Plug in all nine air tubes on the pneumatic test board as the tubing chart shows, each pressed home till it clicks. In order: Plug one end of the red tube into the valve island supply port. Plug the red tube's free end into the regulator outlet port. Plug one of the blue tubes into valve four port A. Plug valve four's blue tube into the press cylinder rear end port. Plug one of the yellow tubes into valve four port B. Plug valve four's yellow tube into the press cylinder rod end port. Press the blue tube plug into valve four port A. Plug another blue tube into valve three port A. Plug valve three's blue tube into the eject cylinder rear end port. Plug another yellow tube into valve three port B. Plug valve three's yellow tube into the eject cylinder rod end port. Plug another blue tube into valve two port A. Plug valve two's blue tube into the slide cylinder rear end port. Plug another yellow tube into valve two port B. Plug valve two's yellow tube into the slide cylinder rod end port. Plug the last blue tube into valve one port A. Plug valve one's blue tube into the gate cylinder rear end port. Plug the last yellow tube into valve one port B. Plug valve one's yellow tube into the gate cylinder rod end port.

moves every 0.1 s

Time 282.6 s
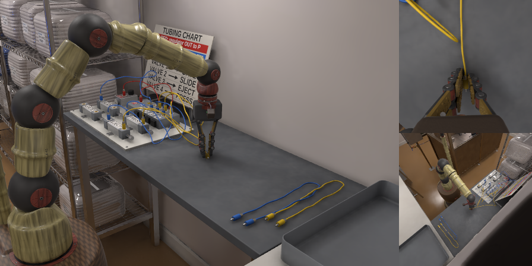C523 R506653574500600500599500516012e428546516

hold
hold
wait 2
R499490500501501500500
R498479501503502500500
R496463502504503500500
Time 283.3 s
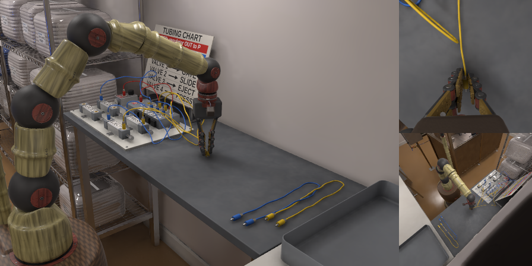C523 R506650575500600501599500515012e427545515

R495453503505504500500
R493444505506505501500
R491441508506506501500
R486443513507507501500
R480448520508507501500
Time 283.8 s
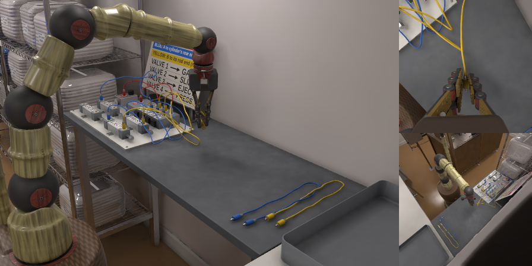C523 R502624579500599511600499505012e418539509

R472457528509508501500
R466466534510508501500
R461476538510508500500
R458483540510508500500
R457488541510508500500
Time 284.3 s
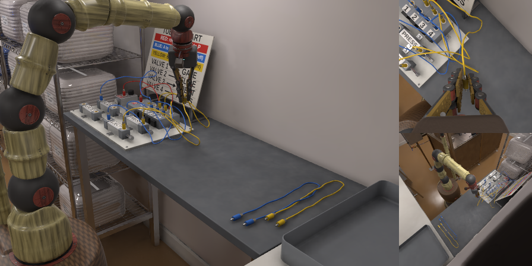C523 R485609596503597526600499491012e407535506

R458489542510508499500
R458489542510508499500
R457489541510508499500
R457489541510508499500
R457489541510508498500
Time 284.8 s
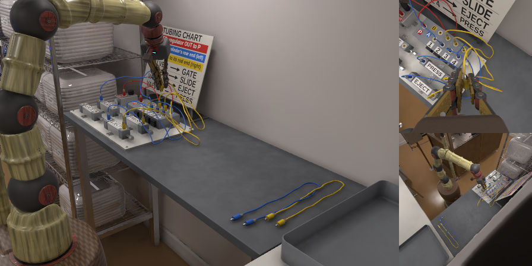C523 R464604617510591540597499477012e399534503

R457489542509508498500
R457489541509507498500
R458489541509507498500
R458489541510508497500
R457489541510508497500
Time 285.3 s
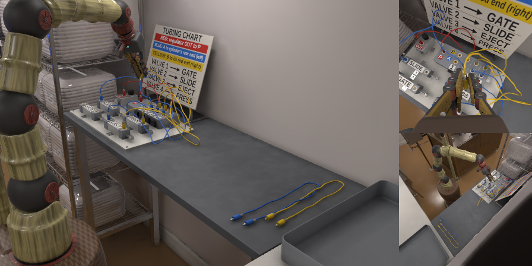C523 R443599639521584550593499463012e395534505

R456490541509507496500
R456490541509507496500
R457491542509508496500
R458498541510508496500
R459508538510508495500
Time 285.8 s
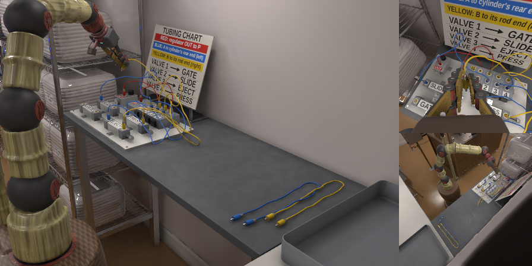C523 R422595660534574558587499450012e391537516

R466526530510509494500
R475540522510509494500
R486553511508507495500
R494557503507506495500
R499556497506506496500
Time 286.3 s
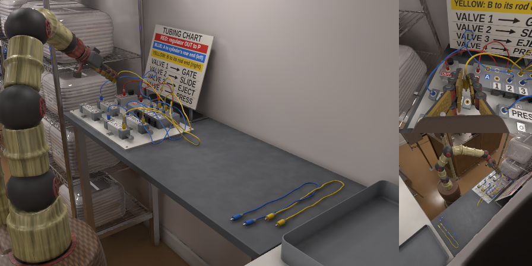C523 R410616671549562562578500438012e385544528

R500552496505505496500
R500541497503504497500
R500528497502502498500
R500512498501501499500
hold
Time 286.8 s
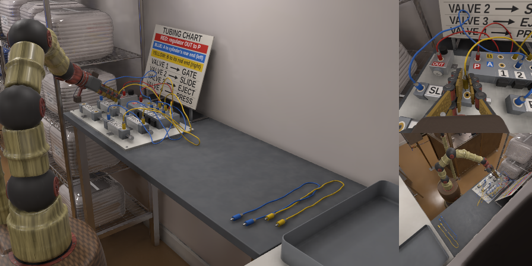C523 R410634671555556562575500434012e383551533

R500498498
hold
R500499499
hold
R500499499
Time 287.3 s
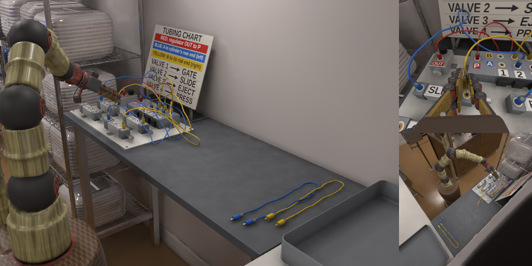C523 R410635671555556562575500433012e383551534

R501503499
R502507499
R501508498
R498505496
R496503494
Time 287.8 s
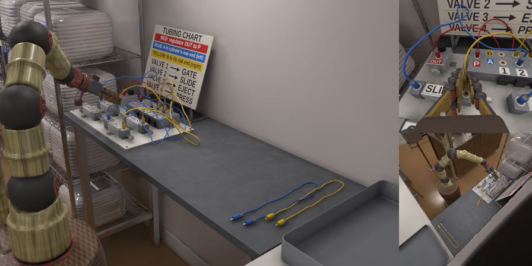C523 R411638671556555562575500433012e383552534

R496504494
R496504494
R496502493
R495501492
R494501491
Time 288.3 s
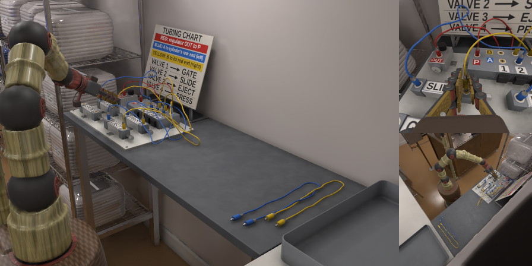C523 R409638669556554563575500434012e383552533

R494501491
R495503492
R498506495
R499509497
R500512497
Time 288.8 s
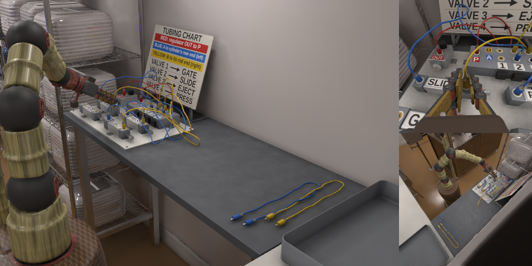C523 R408638667556554563575500434012e382552532

R500514497
R500513497
R499511497
R499510497
hold
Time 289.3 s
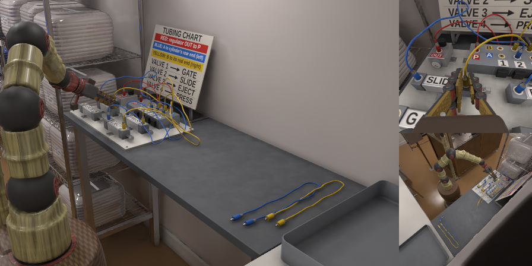C523 R407640667556554563575500433012e382553533

R500507497
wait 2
R500503498
R500500499498500500512
R500499499
hold
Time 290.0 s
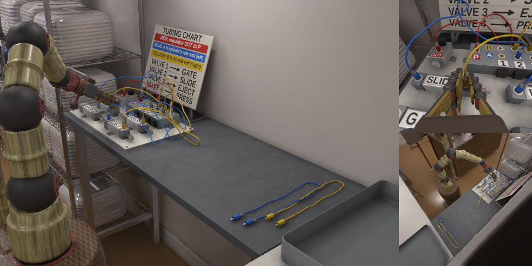C523 R407640667556555562575499433012e382553533

hold
hold
R500499498
hold
hold
R500498497
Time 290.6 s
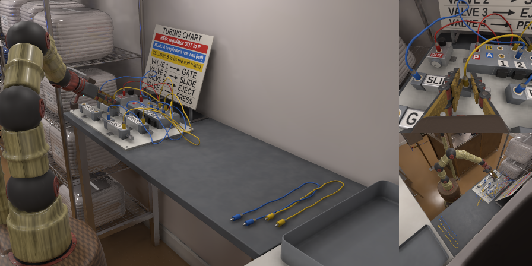C523 R408640667556555562575499433023e382552533

R497493494
R493485490
R489469486500500501500
R489457482
R493447482499500502500
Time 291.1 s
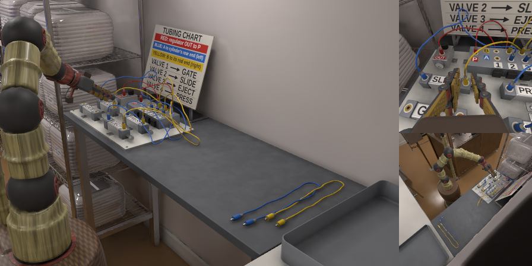C523 R404630663555556562575500434024e382548525

R496443483497500502500
R498441483497500503500
R499442481497501503500
R505447474496501503500
R512453467495501504500
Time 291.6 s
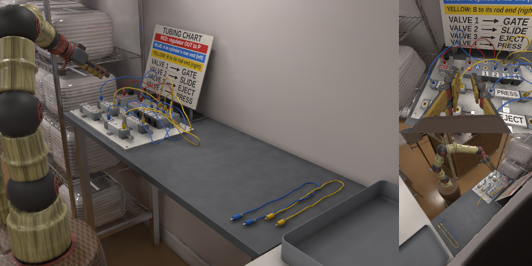C523 R403603653553561559575500433024e385539511

R523469458494501505500
R530483452494502505500
R534498450494502505500
R535504451494502505500
R536507452494502505500
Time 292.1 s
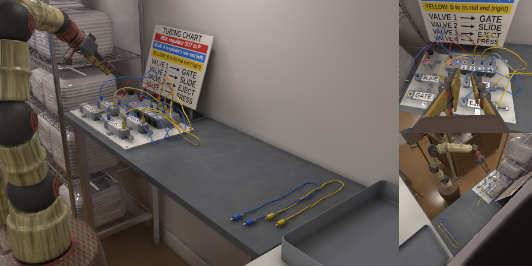C523 R417597631548571552574500432024e389535491

R537507452494502505500
R536507451494502505500
R536508451494502504500
R536508451494503504500
R536508452494503505500
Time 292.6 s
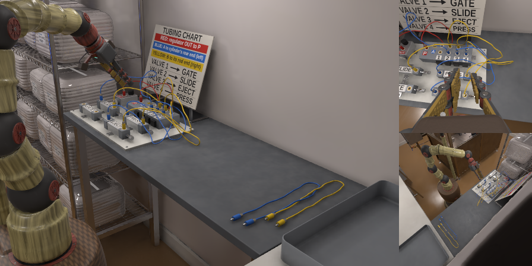C523 R435601607543579544572500431024e386535475

R536507452495502505500
R536507451495502505500
R536508450494502505500
R536508451494503505500
R537508452494503504500
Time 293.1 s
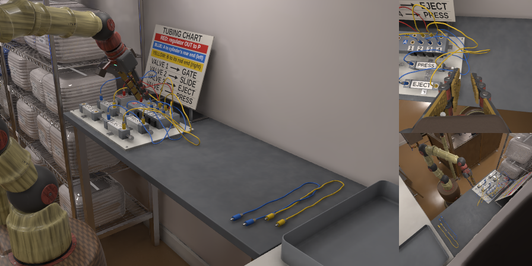C523 R453606584536586536570501429024e378536468

R537508452494502504500
R537508451494502504500
R537508451494502505500
R536509451494502505500
R537509451494502505500
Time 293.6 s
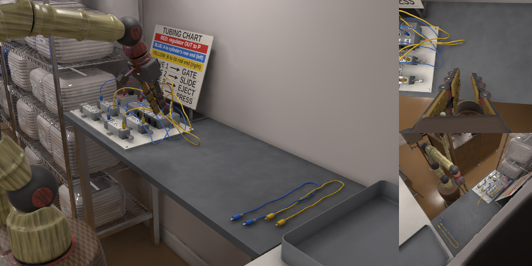C523 R471611560528592528568501427024e373536474

R537509451494503504500
R536509451494503504500
R536509451494502504500
R536509451494502505500
R537509450494502505500
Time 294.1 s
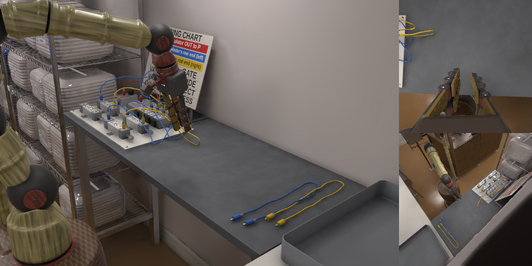C523 R489616537521596520566501425024e379534484

R537509451494502505500
R536509451494502505500
R536509451494502505500
R536509451494502504500
R536511452494502504500
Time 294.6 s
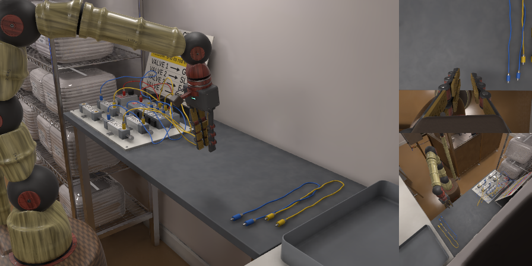C523 R507620513512599512564501423024e397534489

R534515453494502505500
R534521455494502505500
R531529458495501504500
R528536462495501503500
R522540468496501503500
